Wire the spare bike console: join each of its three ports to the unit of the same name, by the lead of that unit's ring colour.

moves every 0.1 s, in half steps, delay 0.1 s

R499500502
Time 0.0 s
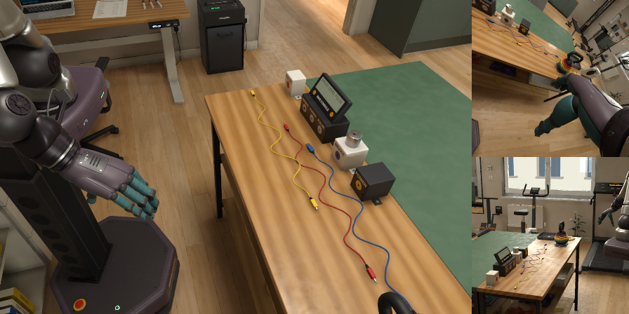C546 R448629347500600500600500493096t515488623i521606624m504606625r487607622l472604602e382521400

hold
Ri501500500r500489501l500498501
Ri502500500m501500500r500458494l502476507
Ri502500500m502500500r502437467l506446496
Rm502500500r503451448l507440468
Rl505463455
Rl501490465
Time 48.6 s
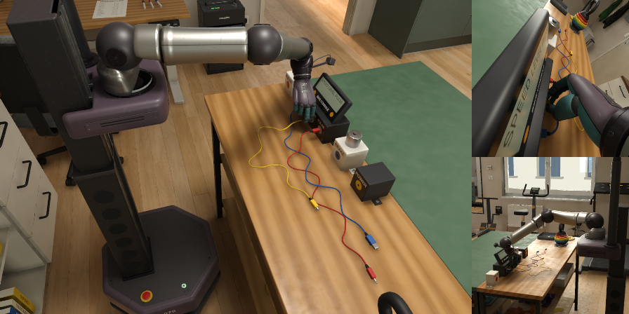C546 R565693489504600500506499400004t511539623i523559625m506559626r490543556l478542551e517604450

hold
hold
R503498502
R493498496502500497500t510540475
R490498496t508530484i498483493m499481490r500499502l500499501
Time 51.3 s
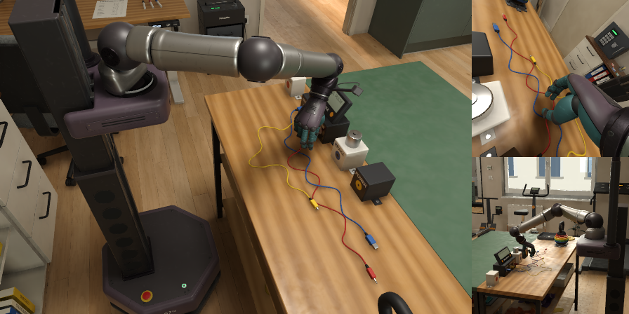C546 R561685439505600496434500425025t515526624i524567626m506567625r490540566l479539559e512597417

R493502361500568500500
R493508373500564500500
R491514379500558500500
R492518384498550499500
R493520399498542499500
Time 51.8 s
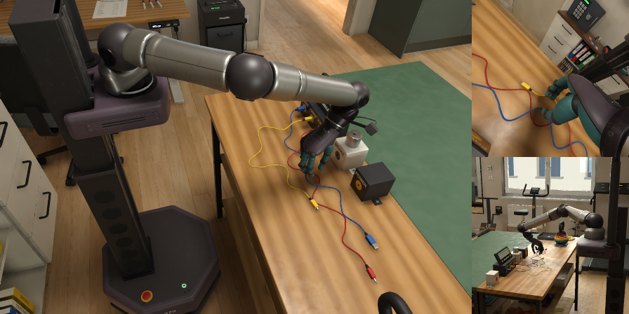C546 R560687416503600494410500456025t515526624i524567626m506567625r490540566l479539559e507601405

R493518420498534499500
R496512450
R496506476
R497502493500504500500
hold
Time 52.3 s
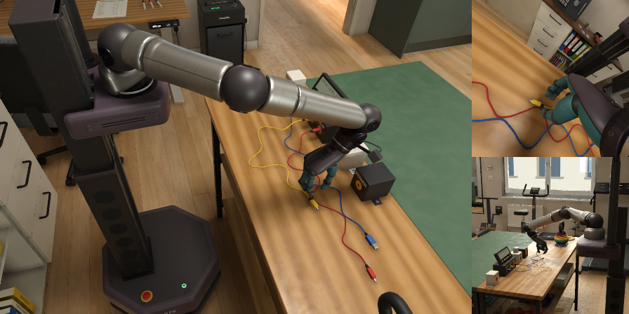C546 R559690405502600493404500471025t515526624i524567626m506567625r490540566l479539559e505604402

R497498501
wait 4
R498496503
hold
hold
R497498501
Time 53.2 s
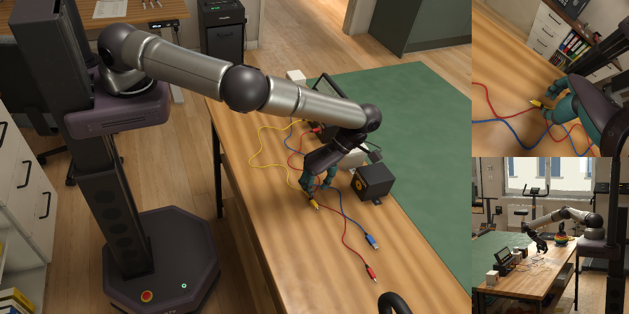C546 R559689405502600493404500471025t515526624i524567626m506567625r490540566l479539559e505604402

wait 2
R495516497500490500500
R493534493502480501500
R491550492502476501500
R493554493503478499500
R493550496
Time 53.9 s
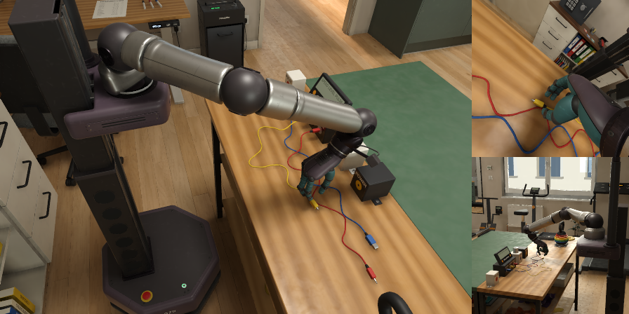C546 R559696404502600495408500461025t515526624i524567626m506567625r490540566l479539559e505606401

R495540497t500505500i500494500m500495500
R498526499
R497516501t500505500i500493500m500495500
Rt500504500i500493500m500495500
Rt500504500i500493500m500495500
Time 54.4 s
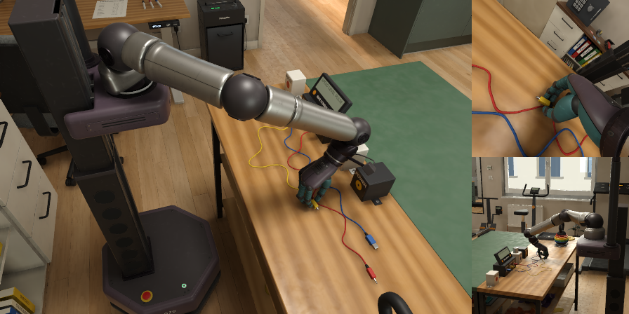C546 R558702403503600495409501458013t515532624i524559626m506561625r490540566l479539559e505610402

Rt500504500i500493499m500495500
Rt500501500i499498499m500495500
Rm500497500
Rt501510497i498493498m500496498r500500499
Rt502519493i498488496m499493496r500500497l501501498
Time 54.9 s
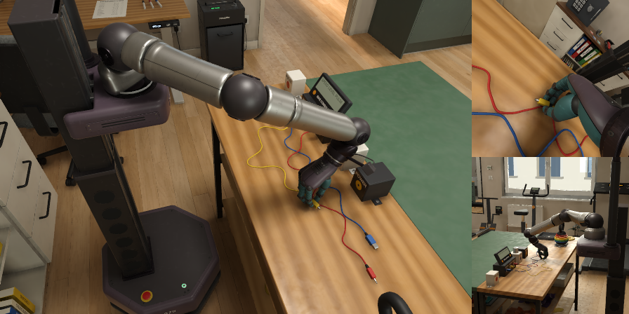C546 R558702403503600495409500458008t515533625i524556626m506556625r490540565l479539559e505610402

Rt503525491i497485495m499490495
R499502502r500500497l501500497
Rr500500497l500500498
R499490502500498500500l500500498
R501466503500494500500t503525490i497485494r500500497l500500498
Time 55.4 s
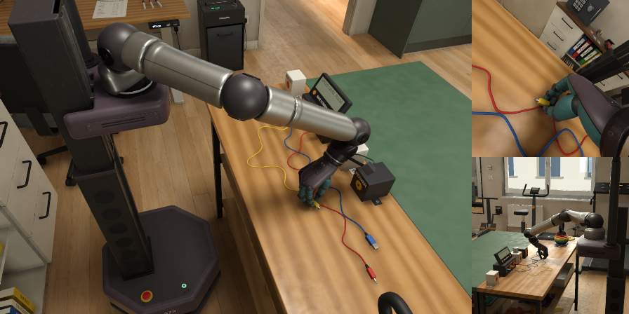C546 R558702403503600495409500458006t515534624i524555626m506556625r490540561l479539556e505609402

R503454502500480500500
R502456501500460500500r500501497l500501498
R502472501500442500500
R503486502500432500500
R505492503498430499500m499489495r500501498l500501498e491466487
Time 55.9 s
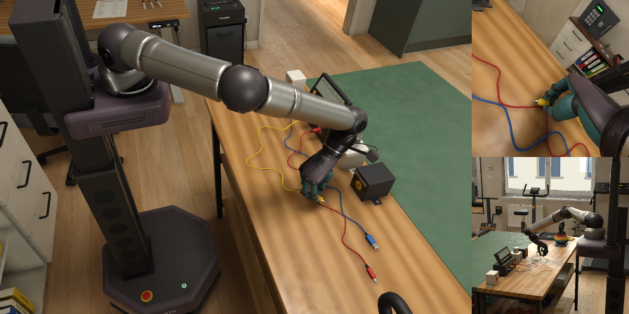C546 R559695404504600496428501431006t514534624i526554626m506556625r490541558l479540553e504601400

R508494503498428499500e490468486
R506494502498428499500e486470482
R506494502500428500500r499501499l500501499
R505494503500428500500
R505496503500428500500
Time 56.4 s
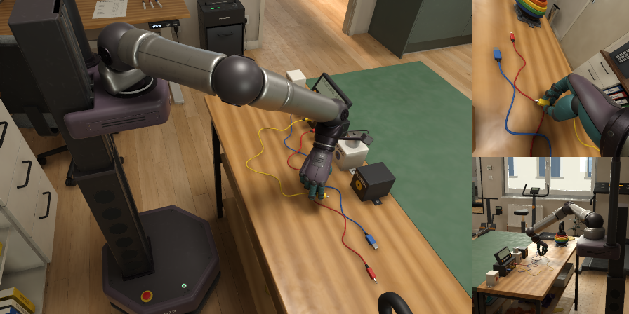C546 R561694404506600498465500406006t514534624i526554626m506556625r490542556l478542551e501594396

R507496504498430499500
R505496503498434499500
R505496503500444500500
R503496502500454500500
R502498501500468500500
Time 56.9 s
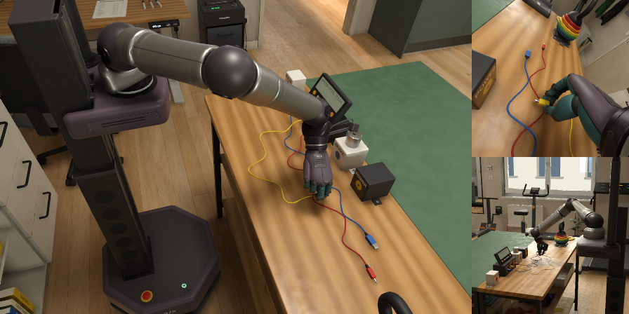C546 R562694404506600501511500401006t514534624i526554626m506556625r490543556l478542551e497588393

hold
hold
R497498501
hold
hold
R518498505499488502500
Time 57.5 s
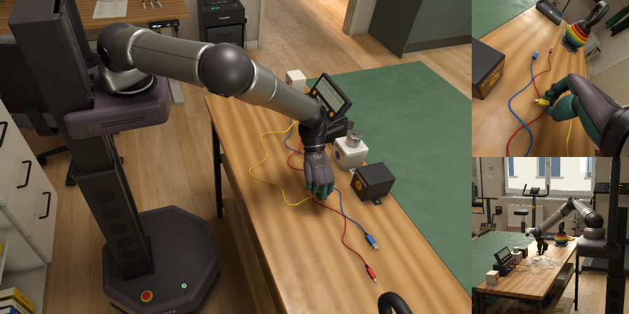C546 R563694404506600501517500401006t514534624i526554626m506556625r490543556l478542551e496587392

R540500508498474506500
R567500514499464509500e521518520
R581500518499462509500e526526526
R583500522e529534530
R576500522499486502500
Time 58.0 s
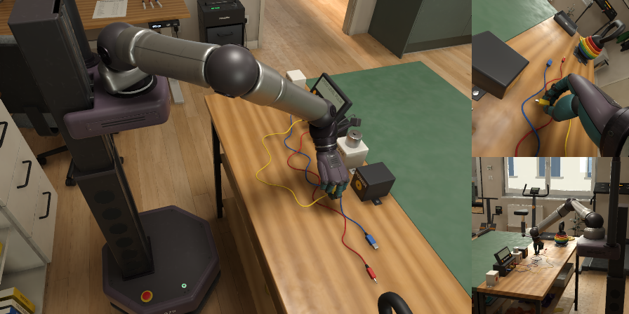C546 R575694407500600501536501407006t514534624i526554626m506556625r490543556l478542551e500590396

R561498519
R545498514
R531498510
R522498507
R517498506
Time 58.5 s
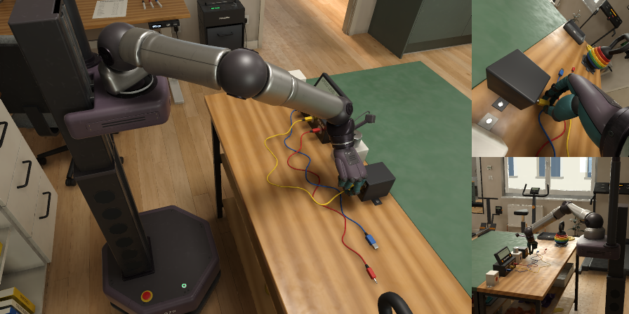C546 R585694410500600501538501407006t514534624i526554626m506556625r490543556l478542551e504595401

R514498504
hold
R505496503
hold
hold
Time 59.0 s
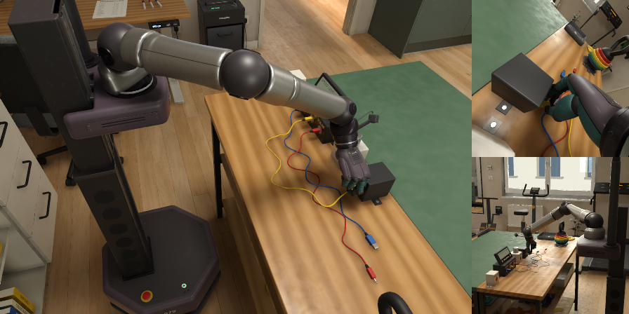C546 R587695410500600501538501407005t510535624i526553626m505557626r490543556l478542551e505596403

R503494507501506498500t509536483i494482492m499482490r500500501l501500501
R505494510501512498500t511545474i492477488m499477486
R509494515501518498500t511546473i493475487r500501500
R510494514500520500500t512544475i495477488m495478487l500500499
R513494513500522500500t515544475m497477486
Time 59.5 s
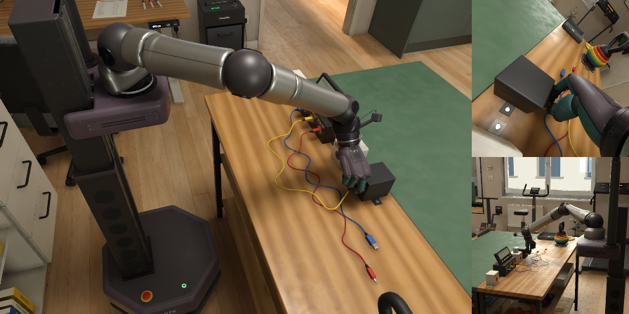C546 R588694412500600501529501404000t503553616i521540621m507555625r490543556l478542551e507597405

R513496513500520500500t520537478i493479489m497475485
R513498513500518500500t517526484i499495498
R514498516500514500500i500498500
Ri499497498
R499498502500500500500t517526483i499497497
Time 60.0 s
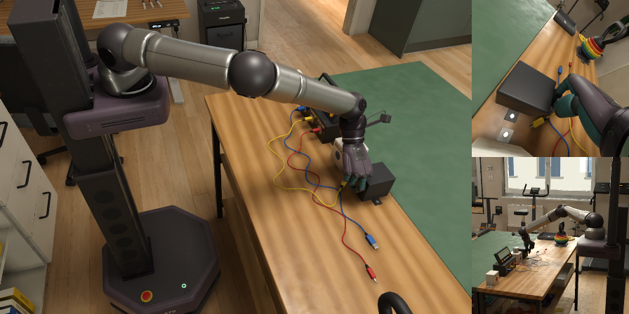C546 R590694412501600501517501402000t503555616i518532617m507556626r490543556l478542551e509600410

Rm497475485
hold
Ri500499499
Rt517525482m497476486
Rt517523483i500501500m497477487r500500499
R497500498t515517488i501503502m498481490r500501498l500501498
R491500492t514511493i502506504m498484492l500500499
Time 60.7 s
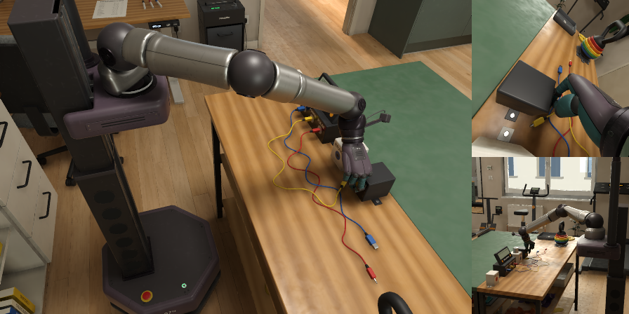C546 R589694413501600501519501402000t503555616i518531615m507556626r490543555l478542550e509599409

R490500489t513506495i503509505m499488494r500499500
R490498489t510491502i505519508m499499499r500497503l502497503
Rt507477505i505525507m497509501r500496507l501497509
Rt507475506i503522504m499512502r500498507
Ri500515501m500510501r500499505
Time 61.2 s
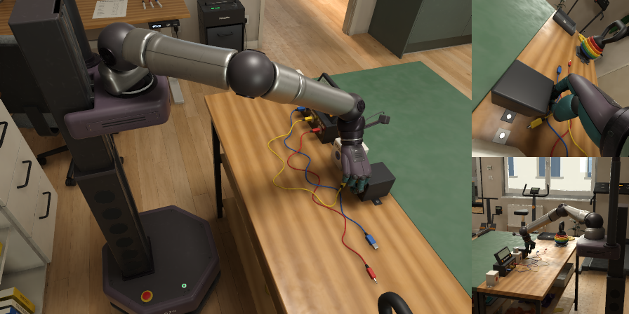C546 R588694411501600501519501402011t513534621i524558625m507563627r490540561l478539557e508599407

Rt502492502m500504500l500500503
Rt501498501r500500502
Rm500499499r500500502l501500501
Rt500501501r500500502
Rr500500502
R496498500t500501501
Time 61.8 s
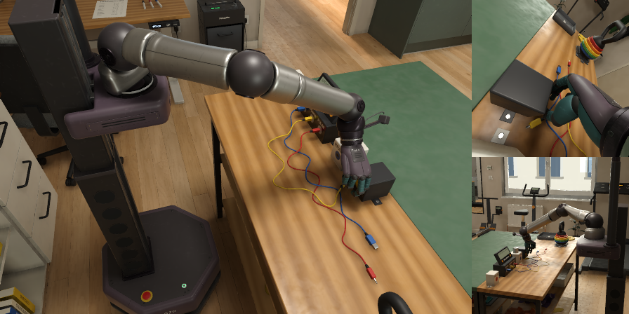C546 R588694411501600501519501402023t515527623i524565625m507566626r490540566l479539560e508599407

R491498499t500501501m500499499
hold
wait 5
R498500499
hold
hold
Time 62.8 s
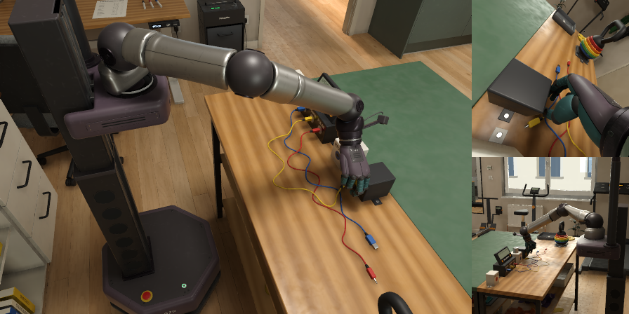C546 R587694411500600501519501402022t515528624i524565625m507565625r490540566l479539560e508598407

hold
R490496501499490494500
R485494502499480490500t500505500i500496500m500495500
R485494502
R489496503502488494500t500505500i500496500m500495500
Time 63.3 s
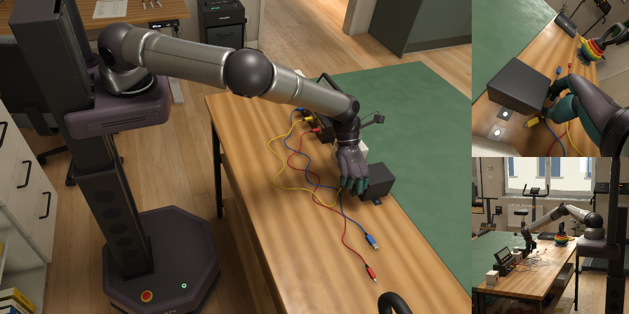C546 R586694411504600501527500404014t515532624i524562625m507561625r490540566l479539560e506595404

Rt500504500i500496500m500495500
Rt500504500i500496500m500495500
R497498501t500504500i500496500m500495500
Rt500504500i500496500m500495500
Rt500505500i500496500m500495500
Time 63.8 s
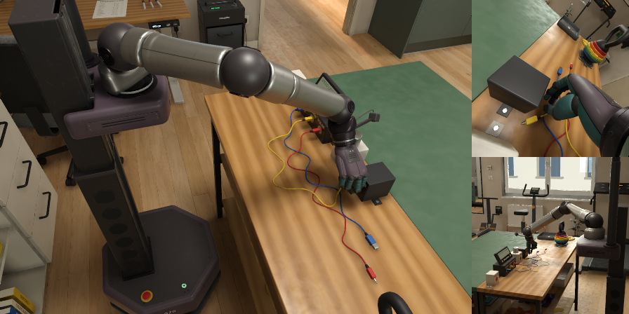C546 R586694411505600502528500404001t515538624i524556625m507553625r490540566l479539560e505595403

Rt500505500i500496500
Rt500505500i500495500
Rt500503499i500499500m499498499
Rt501510496i499496498m499494497r500501498l500500499
Rt501512496i499496498r500500497l501500497
Rt500504499i500499500m500498499r500500497
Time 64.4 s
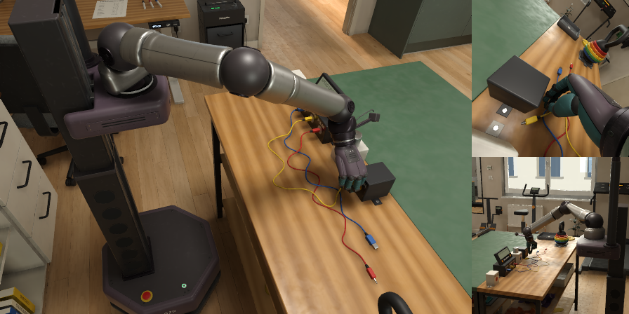C546 R586694411505600502528500404000t515543624i524552625m506550625r490540564l479539558e505595403

Rm500498499r500500497l501500497
Rl500500498
Rr500501498l500501498
R499498502498504499500
R502496504500508500500
R505496508500514500500
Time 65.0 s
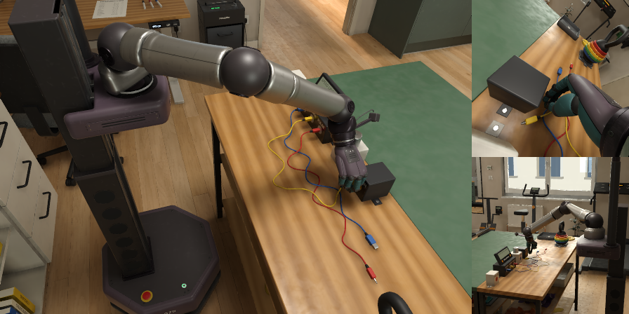C546 R586694411505600501527500404000t515543624i524552625m507551625r490541561l479540555e506595403

R510496511500518500500
R511498512500520500500
R514498511500520500500
R514498511500518500500
R512498510500514500500
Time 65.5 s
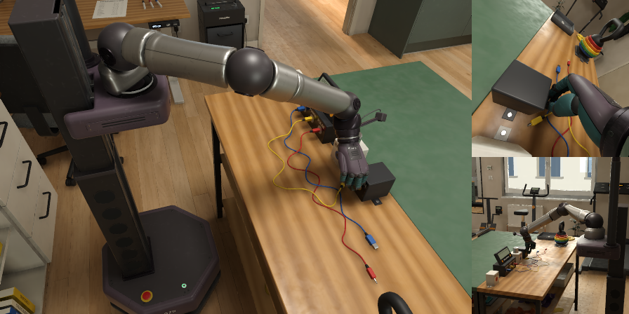C546 R588693413505600501515500401000t515543624i524552625m507551625r490541561l479540555e509598408

R509498508500510500500
hold
hold
Rt502520491i498491496m498489494
Rt505535480i496483491m497481489r500501499
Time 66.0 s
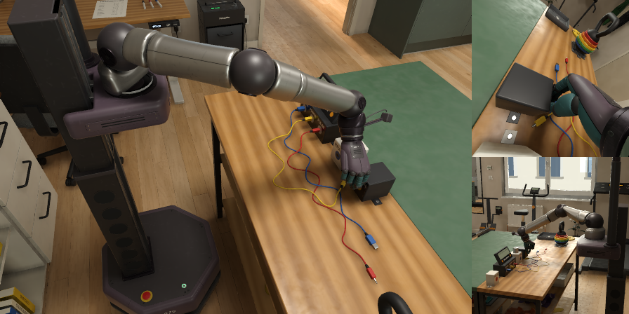C546 R589693413505600501509500400000t515543624i524552625m506551625r490541561l479540555e510600411

Rt507542471i494478488m499478485r500501498l500501498
R500496504t507538474i495479489m500483488l500500498
R482496503t504524485i498487493m500494494r499500500l501500500
R467494508498494499500t500493500i500506499m501516503r500500502l501498503
R458494514498474499500t500467505i500521501m501531506r500499507l500499506
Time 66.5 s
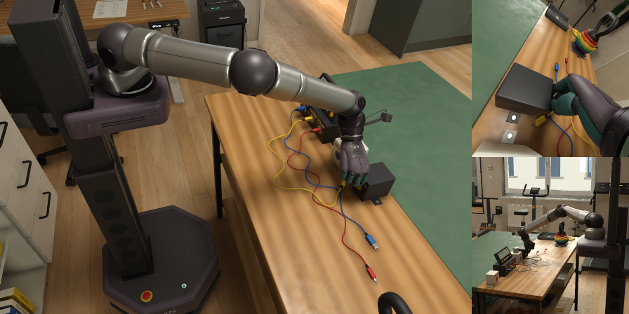C546 R588693414505600501509500400000t515557618i524549623m505541618r490541559l479540554e509598409

R459494524498454499500t500463507i500521502m501529507l500499505
R465496533500440500500i500517502m501526508
R471498539500440500500i499506500m501509501e475468465
R481498530500456500500m501503500
R488498519t500499500
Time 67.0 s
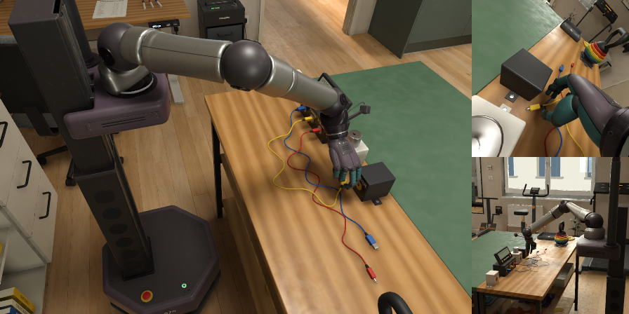C546 R581693419505600501540499408037t515521624i524573625m506573625r490540566l479539559e504591402

hold
hold
hold
R504520500
R512540500503502499500
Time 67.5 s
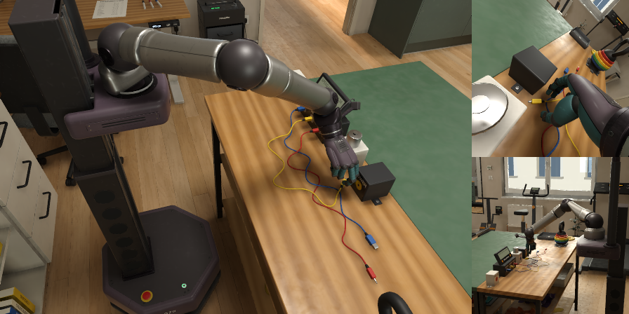C546 R581693421505600502546499411038t515520624i523573625m506573625r490540566l479539559e504590402

R513552501
R510546499t500505500i500496500m500495500
R504530500
R499518502500500500500t500505500i500496500m500495500
Rt500504500i500496500m500495500
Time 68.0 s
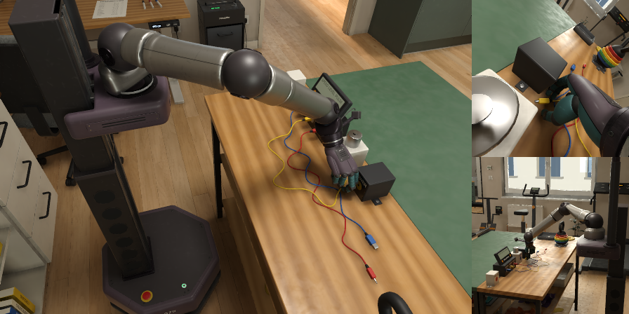C546 R583702421505600503546500411028t515525624i523569625m506568625r490540566l479539559e506597404

R497502501t500504500i500496500m500495500
Rt500504500i500496500m500495500
Rt500504500i500496500m500495500
Rt500504500i500496500m500495500
Rt500504500i500496500m500495500
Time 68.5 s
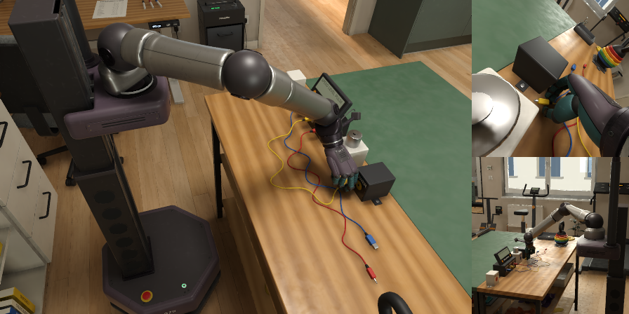C546 R583702421505600503546500411016t515531624i523563625m507561625r490540566l479539559e506597404

Rt500504500i500496500m500495500
Rt500504500i500496500m500495500
Rt499500500i500496500m500501500
Ri500496500
Rt500506498i500499499m500498499
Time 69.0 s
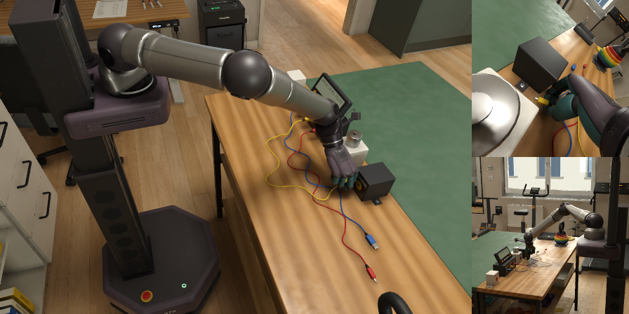C546 R583702421505600503546500411010t515533625i524558626m507558625r490540566l479539559e506597404

Rt501515496i499496498m499493498r500500498l500500498
Rt503522492i498492497m499489496r500500497
Rt502522491i498490496m499489495l501500497
R492484497r500500497
R485454493500502500500t502521492r500500497l501501497
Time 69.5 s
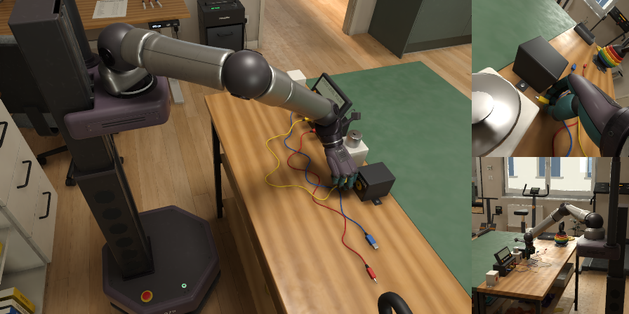C546 R583701421505600503546500411006t516537624i523559625m506556625r490540562l479539556e506597404

R467426477500512500500r500500497
R445410456500528500500r500500497l500500498
R422430437500542500500i498489496l500500498e458442455
R409468426500548500500r500501497e460468454
R413506431499546502500e469494459
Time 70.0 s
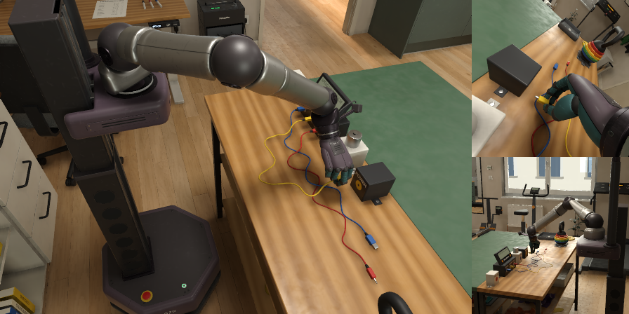C546 R570689410506600502525500403006t516537624i523559625m506556625r491541558l479540553e499585396

R429530444499536502500i499489496l500501499
R452532463499524502500r499501499
R472522480
R487510494500506500500
Rm499489495r500501499l500501499
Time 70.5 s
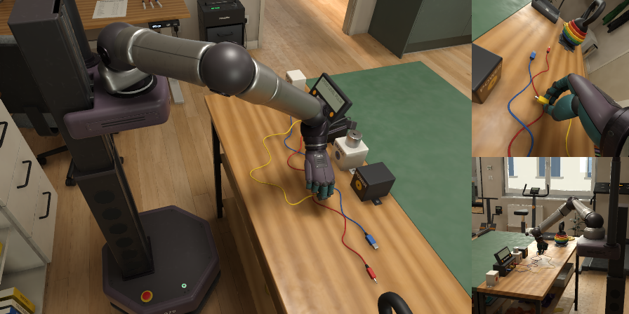C546 R563694404505600501511500401006t516536624i524558625m506556625r490542557l479541552e497587392

hold
hold
R519498507500494500500
R540498511500488500500
R564496519500482500500
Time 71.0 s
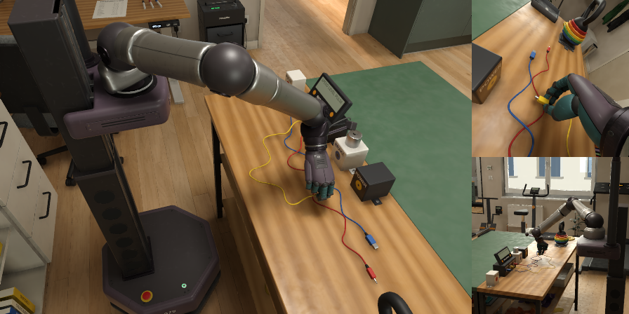C546 R565694405505600501514500401006t516536624i524558625m506556625r490543556l478542551e498588393

R576496522498482499500
R577496525
R569498522
R555498518
R542498512501498498500
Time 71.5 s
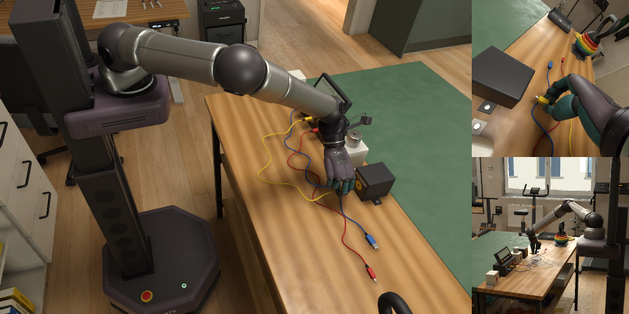C546 R580694409505600501521500402006t516536624i524558625m506556625r490543556l478542551e504592401

R530498509
R522498507
R516498505
R513498506
hold
